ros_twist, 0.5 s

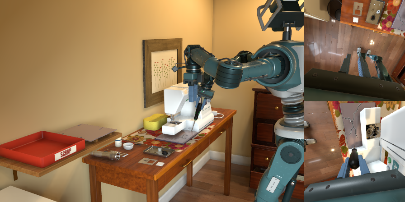R 509 -135 949, 30 -3 -95, 95 10 29, 25. L 357 328 1098, 0 0 -100, -1 -100 0, 23. Base. Camera -177 1588 1382, 50 -84 -21, -86 -51 -2

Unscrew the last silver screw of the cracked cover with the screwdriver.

right_twist: {linear: {x: 0.001, y: 0.002, z: -0.002}, angular: {x: 0.00, y: 0.00, z: 0.00}}
right_gripper: {position: 0.000}
left_twist: {linear: {x: 0.000, y: 0.000, z: 0.000}, angular: {x: 0.00, y: 0.00, z: 0.00}}
left_gripper: {position: 0.023}
cmd_vel: {linear: {x: 0.000, y: 0.000}, angular: {z: 0.000}}
